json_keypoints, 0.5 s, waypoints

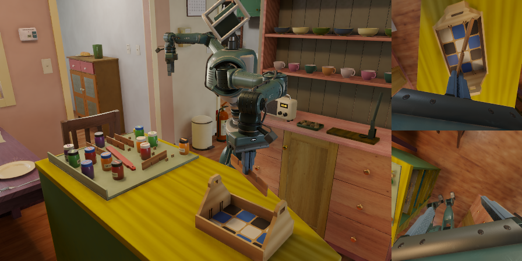R 399 -310 302, 0 0 -100, 0 -100 0, 110. L -15 767 191, 0 -1 -100, 90 43 0, 3. Base. Camera 54 1612 624, 9 -93 -34, -100 -10 -1
{"right": {"points": [399.1, -309.9, 421.6, 399.2, -244.8, 301.6, 399.2, -374.8, 301.5]}, "left": {"points": [-15.0, 768.3, 311.1, -4.8, 772.2, 191.1, -25.3, 762.4, 191.2]}, "base": [0.0, 0.0, 0.000]}

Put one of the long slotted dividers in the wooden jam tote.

{"right": {"points": [399.1, -309.8, 421.3, 399.1, -244.7, 301.3, 399.2, -374.7, 301.3]}, "left": {"points": [-24.1, 779.5, 214.2, -15.8, 784.3, 94.1, -32.9, 773.8, 94.2]}, "base": [0.0, -0.1, 0.000]}
